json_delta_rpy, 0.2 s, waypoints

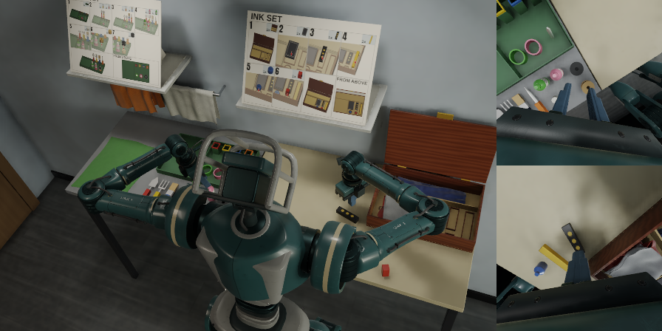R 440 -151 91, 0 1 -100, 84 -55 0, 0. L 316 347 181, 14 -21 -97, -70 -71 5, 31. Base. Camera -568 -419 1512, 56 36 -75, 39 -91 -15

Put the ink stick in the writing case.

{"right": {"position": {"x": -0.6, "y": 2.0, "z": -6.0}, "rotation": {"roll": 0.0, "pitch": 0.0, "yaw": 1.8}, "grip": 0.14}, "base": {"forward": 0.1, "left": 0.0, "turn_left": 0.0}}
